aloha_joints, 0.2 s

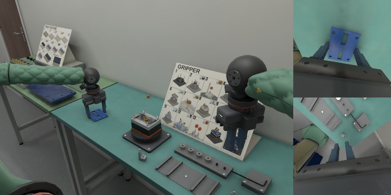R joints 105 73 -95 131 -81 94 14, 562 -342 1063, 0 0 -100, 70 -71 0, 20. L joints 89 56 -101 99 88 -78 -72, 792 366 863, -1 0 -100, 91 -42 0, 77. Torso joints 641. Camera 6 -388 1487, 77 44 -46, 47 -88 -5
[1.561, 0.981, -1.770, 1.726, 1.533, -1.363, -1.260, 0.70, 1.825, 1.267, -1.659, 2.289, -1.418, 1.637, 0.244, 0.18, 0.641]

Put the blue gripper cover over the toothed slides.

[1.602, 0.982, -1.797, 1.733, 1.555, -1.367, -1.258, 0.61, 1.835, 1.265, -1.653, 2.286, -1.405, 1.647, 0.244, 0.18, 0.634]
